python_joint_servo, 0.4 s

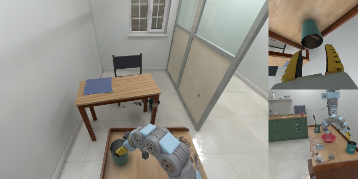R joints 7 11 29 30 94 -35 160, 624 7 999, 30 41 -86, -81 59 0, 70. Torso joints 269. Base. Camera 305 -11 1630, 78 -10 -62, -13 -99 0
arm.servo_j([0.130, 0.186, 0.515, 0.521, 1.642, -0.606, 2.795])
arm.gripper.move(0.070)
torso.move(0.269)
base.move(0.000, 0.000, 0.000)

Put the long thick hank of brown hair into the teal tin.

arm.servo_j([0.125, 0.186, 0.517, 0.520, 1.645, -0.608, 2.785])
